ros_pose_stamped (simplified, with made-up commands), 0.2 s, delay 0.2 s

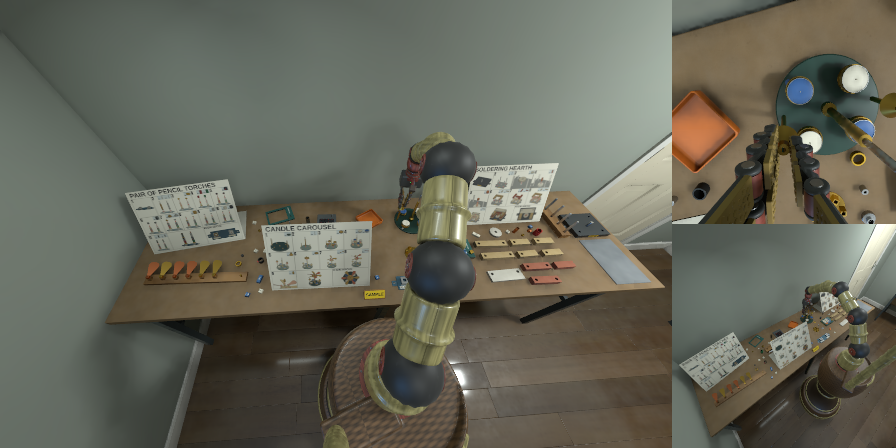R 621 -412 142, -1 1 -100, -50 -87 0, 10. Base. Camera 49 158 938, 57 -22 -79, -36 -93 0
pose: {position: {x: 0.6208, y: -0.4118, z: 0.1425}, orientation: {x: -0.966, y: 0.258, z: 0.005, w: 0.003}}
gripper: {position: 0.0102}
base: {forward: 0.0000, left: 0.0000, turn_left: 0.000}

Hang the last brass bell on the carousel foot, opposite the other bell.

pose: {position: {x: 0.6212, y: -0.4117, z: 0.1352}, orientation: {x: -0.966, y: 0.257, z: 0.003, w: 0.003}}
gripper: {position: 0.0072}
